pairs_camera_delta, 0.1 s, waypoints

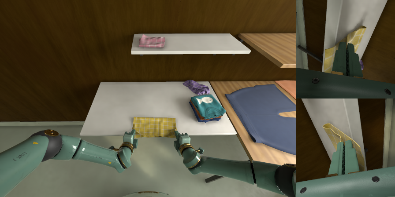R 171 211 708, -14 -33 93, 0 94 33, 2. L -89 204 714, 14 -35 93, 1 -94 -35, 2. Base. Head 0 48. Camera 1444, 0 -67 -74

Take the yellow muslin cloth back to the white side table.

R: position x=+0 y=+3 z=-3 rotation rx=-0.1 ry=+0.0 rz=+0.0 grip=-2 | L: position x=+0 y=+6 z=-3 rotation rx=+0.6 ry=+0.2 rz=+0.2 grip=-2 | base forward=+0 left=+0 turn_left=+0.0 | head pan=-0.2 tilt=+0.0
